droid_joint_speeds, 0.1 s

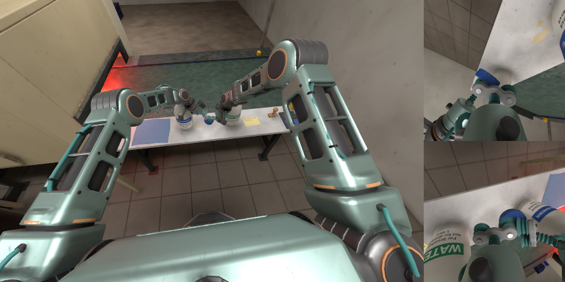R joints 114 -1 10 81 -10 -20 5, 654 -100 127, 21 32 -92, -10 95 31, 0. L joints 99 -8 14 50 -33 -39 -45, 669 -54 145, -1 -62 -79, 97 17 -15, 40. Torso joints 697. Camera 120 -10 726, 55 -7 -83, -13 -99 0

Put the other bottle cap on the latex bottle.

[0.03, -0.12, -0.02, -0.01, 0.17, -0.06, 0.13, 1.00, 0.01, -0.04, -0.04, -0.03, 0.04, -0.05, 0.01, 0.00, 0.000]
